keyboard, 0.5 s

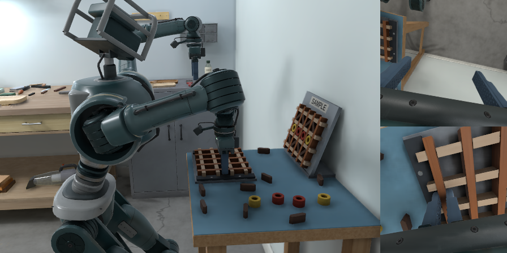R 98 460 1012, 0 100 0, -4 0 100, 11. L 14 210 1430, 0 100 0, -4 0 100, 110. Base. Camera 491, -1 29 96, 100 3 0

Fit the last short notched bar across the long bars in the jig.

R> a1 f7 s1 k1 x11
